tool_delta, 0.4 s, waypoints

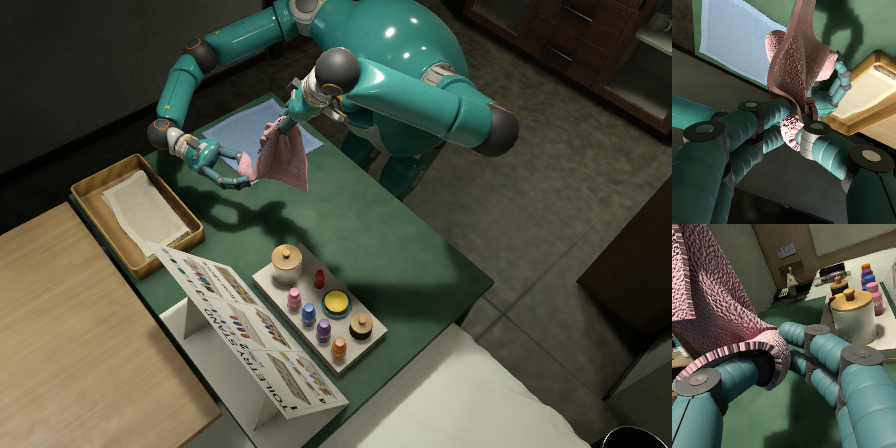R -167 896 766, 87 7 -49, -49 31 -82, 0, tips 0 -8 146, 12 5 147, -12 6 148. L -61 701 757, -38 83 42, -45 23 -86, 0, tips 0 9 146, 12 -4 146, -12 -5 148. Base. Camera 1057, 4 81 58, 100 -5 0

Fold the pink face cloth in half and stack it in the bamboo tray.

R500500500t500513492i500491494m500490494 L500500500t500477487i500517492m500521489
